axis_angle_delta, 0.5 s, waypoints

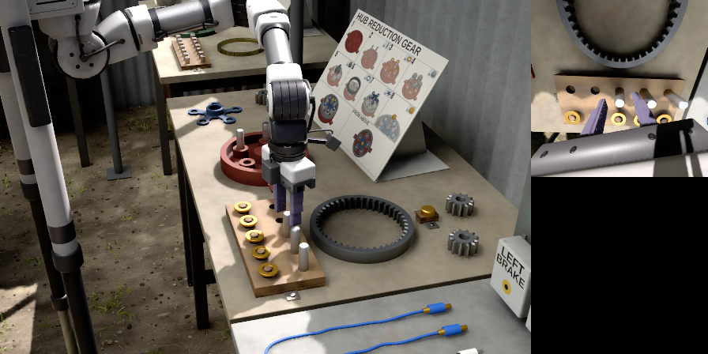R 481 -411 74, 1 0 -100, 0 -100 0, 44. Base. Camera -37 -1267 726, 42 76 -50, 87 -49 -1

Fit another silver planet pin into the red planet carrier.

position: 0.1 0.0 -1.4; rotation: -0.51 -0.77 -0.38 0.1; gripper: 0.8
base: 0.0 0.0 0.0
